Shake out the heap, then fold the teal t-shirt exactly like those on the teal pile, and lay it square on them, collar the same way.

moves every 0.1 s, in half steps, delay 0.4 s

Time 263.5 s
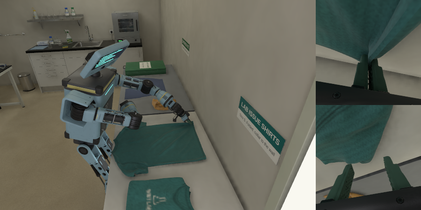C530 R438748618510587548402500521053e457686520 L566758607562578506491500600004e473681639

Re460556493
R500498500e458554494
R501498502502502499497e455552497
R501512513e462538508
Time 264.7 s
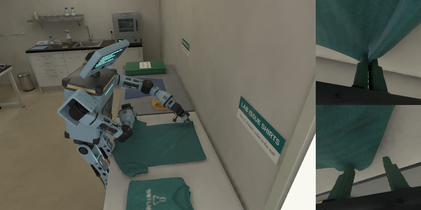C530 R439758625511587548402500521050e436713522 L566758607562578506491500600004e473681639

hold
hold
R500502500
R500504500500500500490
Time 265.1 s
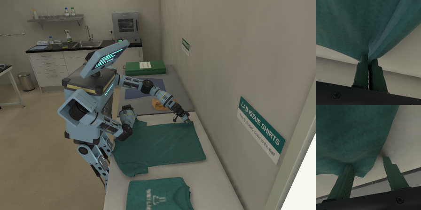C530 R439761627511587549402500521050e436713524 L566758607562578506491500600004e473681639

R500504500
hold
hold
R500502500501500502490
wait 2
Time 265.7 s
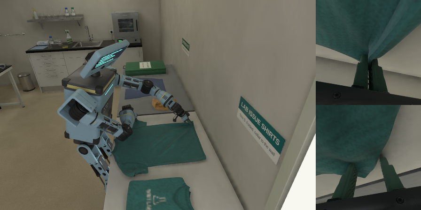C530 R439762627511587549402501521040e436713524 L566758607562578506491500600004e473681639

hold
hold
hold
hold
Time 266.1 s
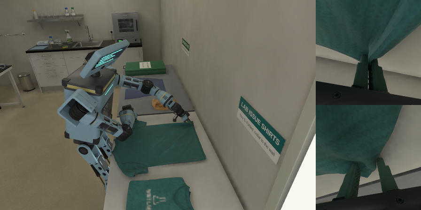C530 R439762627511586549402500521030e436713524 L566758607562578506491500600004e473681639

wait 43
R500504500498500501490
hold
hold
R497502499500500500497
hold
hold
R500504500500500500491
hold
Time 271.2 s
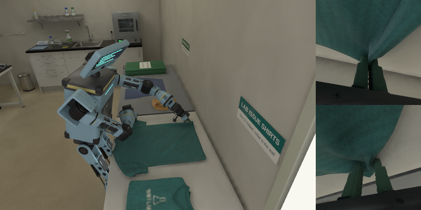C530 R439762627511587549402500521021e436713524 L566758607562578506491500600004e473681639

hold
hold
R500504500499500503495
hold
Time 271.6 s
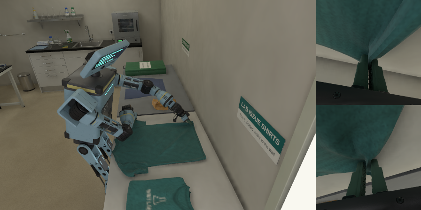C530 R439762627511586549402501521008e436713524 L566758607562578506491500600004e473681639

hold
hold
R499492492501500502500 L500494500
R501480482503500503500 L499488498497502499500
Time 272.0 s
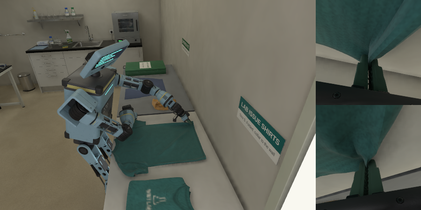C530 R439762627511587549402500521003e436713524 L566758607562578506491500600004e473681639

R503464471506500504500 L500482496
R501454462507502506500 L499482494497502499500
R502450460505504507500 L501480491497502499500
R502452458504506509500 L501482493497502499500
R504454457503508512500 L501482491497502499500
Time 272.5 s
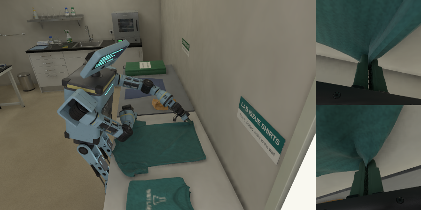C530 R439760625510586550402499521003e437713522 L566757607562578505491501600004e473680640

R505456455502512514500 L500486489497502499500
R504456453499516518500e513490464 L500486485497500499500
R504458453496518521500e511488469 L502488484497500499500
R505462455493520525500e507494475 L502488484497502499500
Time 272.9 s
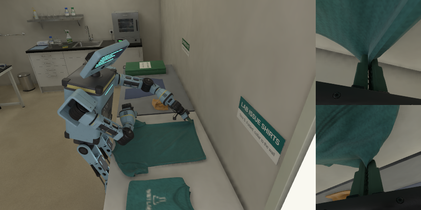C530 R440749616507584553403493524003e440712512 L566752605563578503493503600004e473678643

R503466455493522525500 L500490485497502499500
R504472457492524523500 L500494485497500499500
R504476464493526520500 L503492486497500499500
R504482468491528519500 L501496487
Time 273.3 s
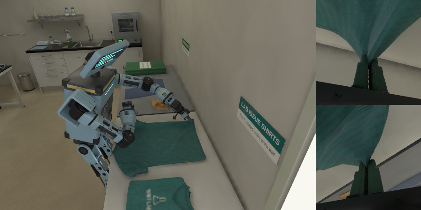C530 R441739606502585553408481535003e442711504 L566749602563577501493504600004e473676643

R503484471491528519500 L500496489497500499500
R502484473491526519500 L500496489
R502486473490528517500 L500498489
R502488475490528517500 L501498487499502498500
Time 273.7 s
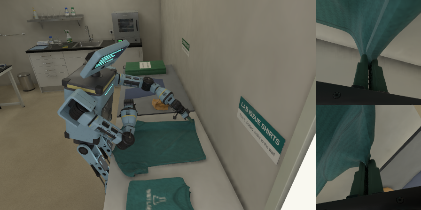C530 R442732597496587549421468552003e442711499 L567747599564577499494506600004e474676642

R502490475492528517500 L502498488
R503492472491530515500 L500500489
R503494471490530513500 L502500488498500501500
R503498466490530513500e507490480 L502500488
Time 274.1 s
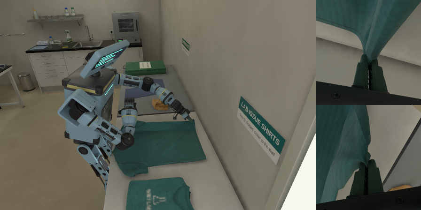C530 R442728591493590543439462570003e442711498 L567747597564577498494508600004e474676641

R503500462489530511500e515480468 L501500487497500499500
R504504459487530510500e516476465 L502500484
R504506457487530510500e516474465 L501502482497502499500
R505508455486530508500e517472462 L499502483
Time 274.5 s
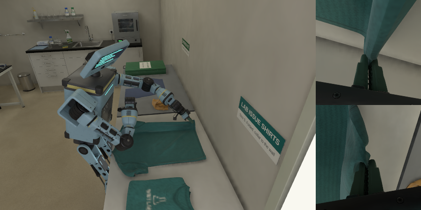C530 R443726584492592539461461584003e441712497 L567746594565576497495509599004e474676639

R504510453484530509500e515472463 L500504485497500499500
R503512451483528507500e513470464 L502504484
R505514450483528505500e512470462 L502506484497502499500
R504516448483530505500e510470463 L499506483497502499500
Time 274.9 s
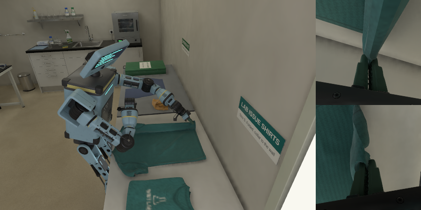C530 R444727576493594532485467593003e444707489 L567746590565576495495510599004e474676637

R505520450484530504500e506474463 L502506484
R505530450486530502500e494490466 L501508482497500499500
R505540450485530500500e483506470 L501514482497502499500
R506544452484528498500 L503514486497502499500
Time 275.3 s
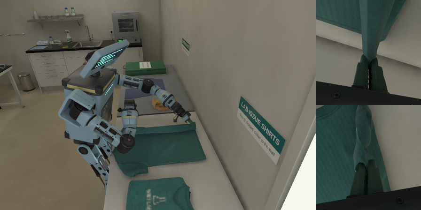C530 R444730565494597522508479597003e447701481 L567747587565575493496512599004e474677634

R505546455486526497500 L500514485497502497500
R503550455488524498500 L499518487497500497500
R504552459490522498500 L500520489496500500500
R503548466493518499500 L501518491496502500500
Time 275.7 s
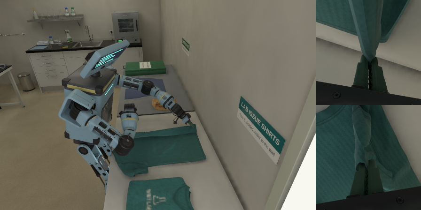C530 R445736554496599511530490595003e446698473 L568750583566575492497514599004e474679631

R502542473496514500500 L500520496
R501534482497510499500 L501518497497500499500
R501526487497506499500 L501512497
R501514491
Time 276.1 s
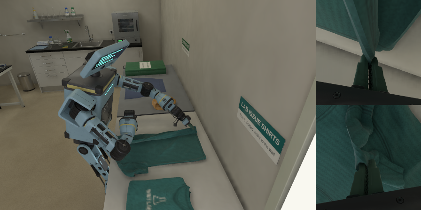C530 R446747544499600502547498588003e440702467 L567753580567574489498517599004e473682627

L501502502
hold
hold
hold
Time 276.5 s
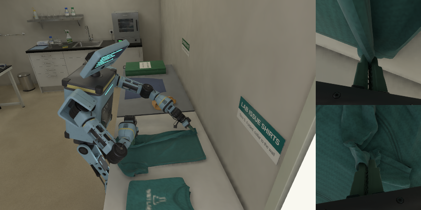C530 R447755539500600500554500584003e436704464 L568757579567573487498519598004e472684625

hold
R498490505500494500500 L500496500
R498478512503486501500 L500492500
R499468518504476500500e521482508 L502488504
R499460522504470500500e526478511 L500486504502502499500
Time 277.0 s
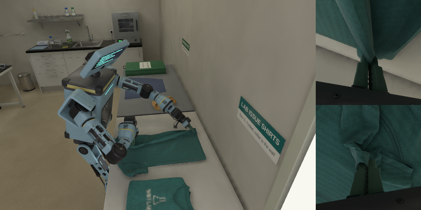C530 R447756539500600500554501584003e436704464 L568757579567573487498519598004e472684625

R496458526505468502500e526480515 L500486504503502501500
R496460526505468502500e524480516 L501488506
R498464525506468499500e524482516 L500488504
R498464527506466499500 L501486506503498501500
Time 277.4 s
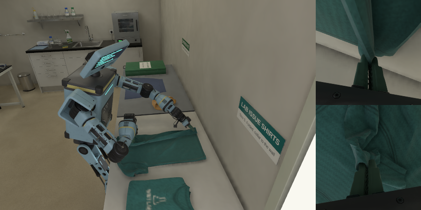C530 R446750542500600502542498591003e438702465 L568755580567573487498518598004e472683626

R497468529507466497500 L499490507
R497468529509468496500 L501486508
R497470529509468496500 L499490509502500499500
R497470529507468497500 L499490509503500501500
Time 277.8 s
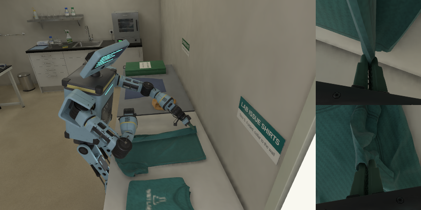C530 R446741548499600507518494598003e444698468 L567752581566574488499517599004e473681629

R498472531507468497500 L499490509
R498474531510468498500 L498488512503498501500
R496474532510468498500 L499490513
R496476532509468496500 L498492512
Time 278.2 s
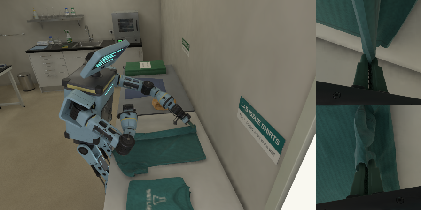C530 R445734554499599513493487599003e448694472 L567750583566574490498515599004e474680631

R496480532508468494500 L499494513503500501500
R497484534509468496500 L500494515
R496490536509468496500 L500496515503498501500
R496494536508468494500 L498498516
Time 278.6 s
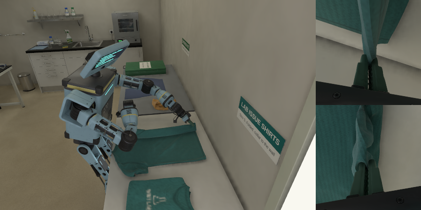C530 R445728561498598520469481593003e451692476 L567747585566575491497514599004e474678634

R497498538508468492500 L497500514502500499500
R496500541509468490500 L499502518504500500500
R496500543509470490500 L500502520
R496502543510470487500 L500502520503498501500
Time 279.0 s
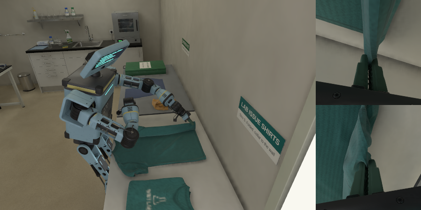C530 R444725569496597525446476581003e454690481 L567746588565576493496512599004e474677636

R495502545512470486500 L497506519503498501500
R495502545512472486500e506494525 L497506519503498501500
R495502545512472486500 L500506520503500501500
R495502545513472486500 L500504520503500501500
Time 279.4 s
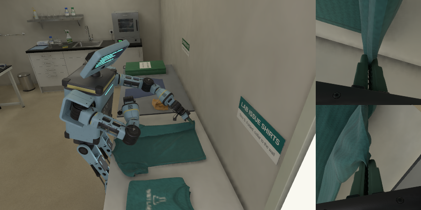C530 R444725578497595531427477564003e456689487 L567747593565576495496510599004e474676639

R496504543513472486500 L497506519503498501500
R496502536513474486500 L498504516
R499496507513480490500 L501500506502500499500
R501492471510486493500 L501496493499502498500
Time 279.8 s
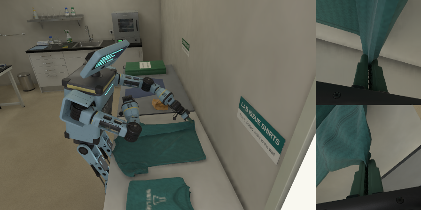C530 R443726589499592539412481544003e457689493 L566748597564576497495508600004e474676641

R504490444507492495500 L502492480497502497500
R507490430506496498500 L501492478497500497500
R506498428504498500500 L501496478495500498500
R505508430505498502500 L502500475495502498500
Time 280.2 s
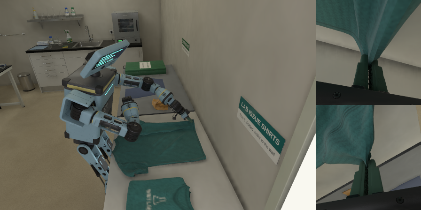C530 R442725593500588547405486527003e457689494 L566748599565576499495506600004e473676643

R507522434507498501500 L502508475
R506534437506500499500 L501510478497502499500
R505544441506500499500 L500514480496502500500
R503548446507500501500 L501516482
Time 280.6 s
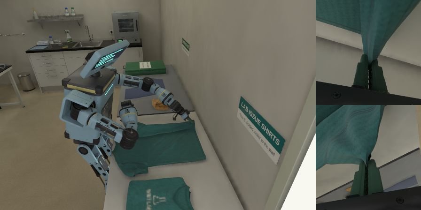C530 R443724578501586551404487523003e453688477 L566747594566575495495510599004e474676641

R503554451505500502500 L501520482497502499500
R505556456504500500500 L502520484
R505554465504500498500e464504465 L502520488497500499500
R503550472502500499500 L501520491
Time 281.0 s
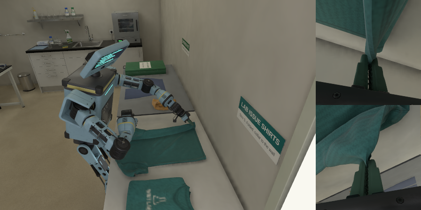C530 R445732564501583556404486522003e443690459 L567750589566575493497513599004e474678637

R501540482503500501500 L499516494498500501500
R502530488 L501512497
R501516493 L501506497
hold
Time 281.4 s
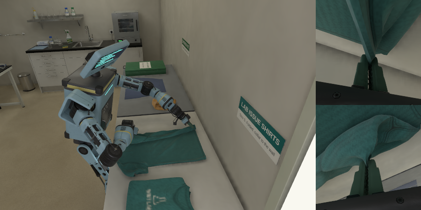C530 R445744555501581558403485522003e433692449 L567754586567574491498514599004e473681633

hold
hold
R499486507 L499496503
R499468513497500499500 L499488507
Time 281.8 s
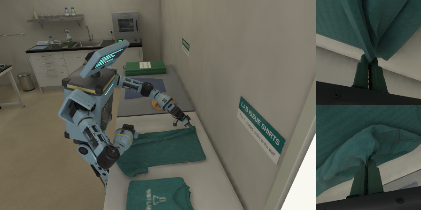C530 R446750552501581559404485522003e429693447 L567756585566574490498515599004e473683630

R499452522496498500500 L500480511
R496442532496498500500 L498478512502500499500
R496442541 L499476513504498498500
R496446547496500500500 L500478515503498501500
R494454553495498498500 L499482518503498501500
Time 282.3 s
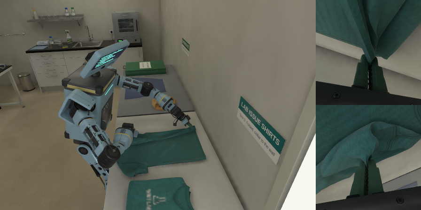C530 R445747554501581558404485522003e431693447 L567755586566574491498515599004e473682632

R495458561496498495500e553490569 L498482516503500501500
R493466566497498493500 L498486516503500503500
R493472566497498493500 L500488515503498503500
R494484568497498493500 L498494516504498500500
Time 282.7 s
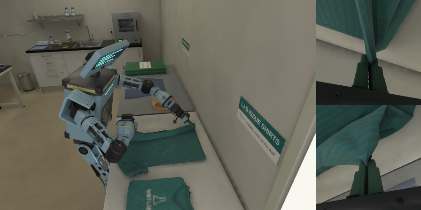C530 R445734563500583556403486522003e440691456 L567750589567574493497513599004e474679636

R493496570499498494500 L500496520504498500500
R493512570500500496500 L499500522503498503500
R494526568500500496500 L499502522
R493534566 L499504522503500501500
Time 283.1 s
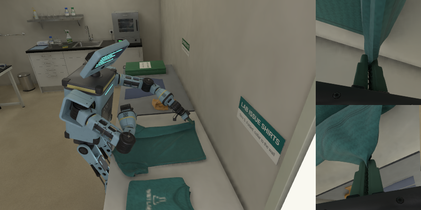C530 R443726577503585553403490521003e451690472 L566747593565575495496511599004e474677640

R494538563501498497500 L497508523505498502500
R496540562 L498508520
R497542560501500497500e491516556 L500508520503500501500
R498546557503502497500 L500510520503500503500
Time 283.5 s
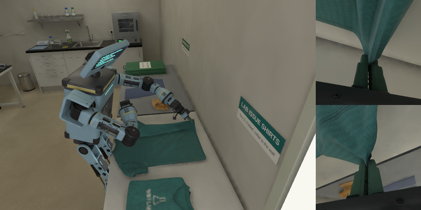C530 R442729592506585553402494520003e454693490 L566747597565576497494508600004e474676642

R499548555 L499512518505498502500
R499550553501500497500 L499518518
R500548552 L501518517503498501500
R501544548501500497500 L500522515503498503500
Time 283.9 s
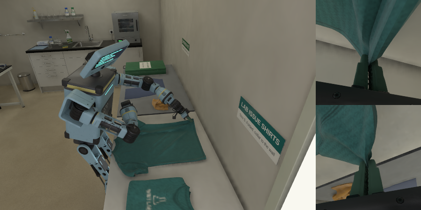C530 R441738606506585553402495519003e452698503 L566748602564577500494505600004e473676644

R500538541498502496500 L500522511
R498530531 L501520508503500501500
R499522524 L501514508503500501500
R501510513 L500510504
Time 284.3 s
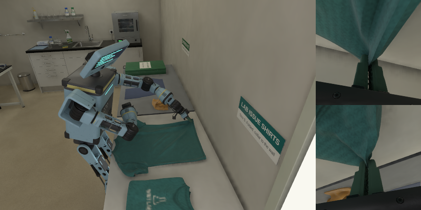C530 R441749618508584553402497520003e448703514 L566752606563578503492502600004e473677644

hold
hold
hold
hold
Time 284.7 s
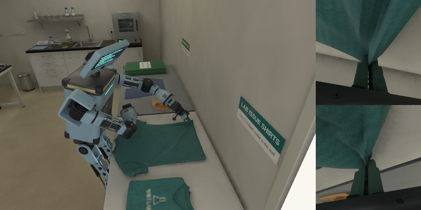C530 R441756626510585552402499521003e444705521 L566756608562578504492501600004e473679642

hold
R501490491 L499494498
R500478480502498499500 L500488496
R500464470504498498500e519486464 L499482494497500499500
R502454460506498499500e524484455 L499480492
R501450456504496500500 L501480491497500499500
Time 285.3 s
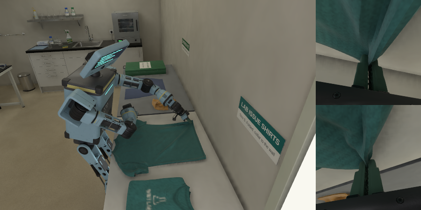C530 R441756626510585553402499521003e444705522 L566757608562578505492500600004e472680642

R501450456504496500500 L499484487497500499500
R502448460504496500500 L501484487498500496500
R501450461503496503500 L501486487
R502450458503496503500 L500488485497502499500
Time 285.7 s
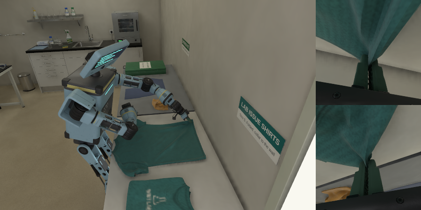C530 R441748620510583555402499520003e448703514 L566753607562578504492502600004e473678644

R500454454505496502500 L502488484496502500500
R501458452504496500500 L501492482496500500500
R502462449504494500500 L502492480497500497500
R504466444505494502500 L501492478497502497500
